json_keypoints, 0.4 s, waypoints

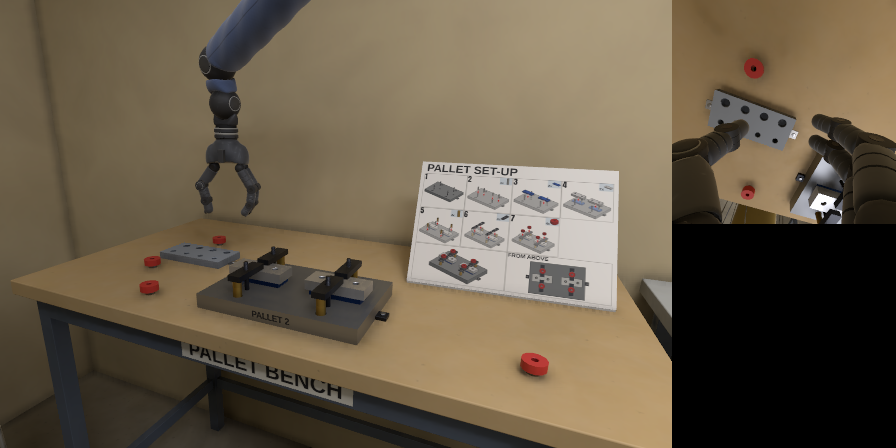R 845 -155 994, -2 0 -100, 1 -100 0, 81, tips 0 -58 177, 15 46 178, -15 45 178. Base. Camera -187 -543 1239, 96 10 -26, 10 -99 1
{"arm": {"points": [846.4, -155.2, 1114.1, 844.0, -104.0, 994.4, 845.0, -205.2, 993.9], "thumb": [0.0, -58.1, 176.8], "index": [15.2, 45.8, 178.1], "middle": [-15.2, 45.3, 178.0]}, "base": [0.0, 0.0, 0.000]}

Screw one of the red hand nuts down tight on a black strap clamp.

{"arm": {"points": [909.0, -98.3, 1079.7, 901.9, -59.7, 960.1, 913.7, -134.8, 959.4], "thumb": [0.0, -40.7, 176.8], "index": [15.2, 36.0, 178.2], "middle": [-15.2, 35.5, 178.1]}}
